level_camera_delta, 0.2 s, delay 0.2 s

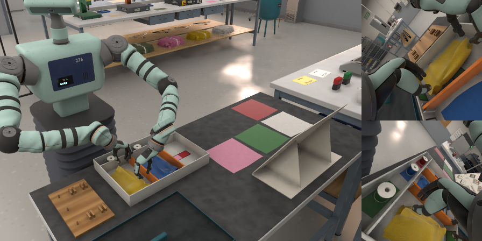R -250 789 1044, 0 100 0, 77 0 64, 21, tips 12 23 104, 18 56 105, 4 56 105. L -147 782 943, 0 100 0, 77 0 64, 21, tips 13 -23 104, 18 -56 105, 3 -56 105. Base. Camera 856, 0 50 87, 100 0 0

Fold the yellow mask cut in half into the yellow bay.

R514471512500500500499t500500500i500500500m500499500 L506477506500500500501t500500500i500500500m500500500 B500500500
